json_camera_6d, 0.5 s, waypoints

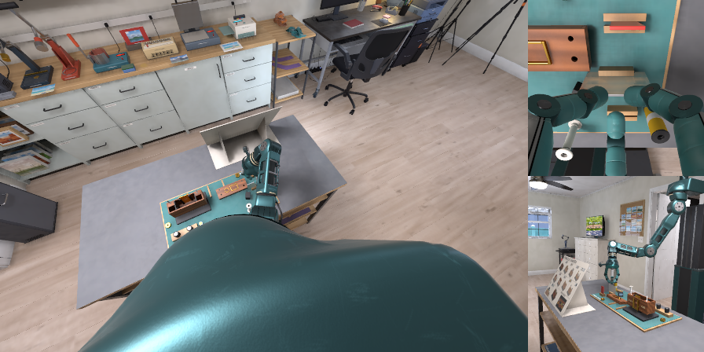R -46 10 858, 0 50 87, 100 8 -4, 19, tips 0 -18 152, 16 9 152, -16 9 153. Base. Camera 858, 0 -50 -87
{"arm": {"position": [-0.046, 0.010, 0.858], "rotation": [0.087, -0.865, 0.495, 0.996, 0.077, -0.041], "gripper": 0.019, "thumb": [0.000, -0.018, 0.152], "index": [0.016, 0.009, 0.152], "middle": [-0.016, 0.009, 0.153]}, "base": [0.000, 0.000, 0.000]}

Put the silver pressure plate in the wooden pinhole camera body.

{"arm": {"position": [-0.046, 0.023, 0.881], "rotation": [0.087, -0.867, 0.490, 0.996, 0.075, -0.044], "gripper": 0.009, "thumb": [0.000, -0.013, 0.152], "index": [0.012, 0.007, 0.152], "middle": [-0.011, 0.006, 0.153]}, "base": [0.000, 0.000, 0.000]}
